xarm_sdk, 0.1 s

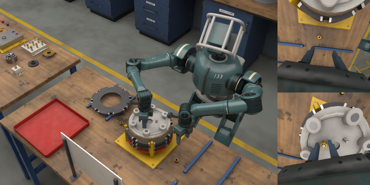R 500 -144 181, -1 0 -100, -85 -53 1, 29. L 456 79 179, 1 1 -100, -99 11 -1, 58. Base. Camera 1380 627 1490, -54 -50 -68, -65 76 -3
right.set_servo_cartesian([500.5, -144.0, 180.7, 179.6, 0.1, -57.7])
right.set_gripper_position(225)
left.set_servo_cartesian([455.6, 78.7, 178.7, -179.3, 0.6, -96.1])
left.set_gripper_position(450)
base.move(0.0, 0.0, 0.0)

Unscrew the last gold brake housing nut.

right.set_servo_cartesian([500.3, -143.8, 180.7, 179.7, -0.2, -87.3])
left.set_servo_cartesian([431.1, 87.8, 216.0, -179.8, 0.3, -95.4])
base.move(-0.1, 0.0, 0.0)
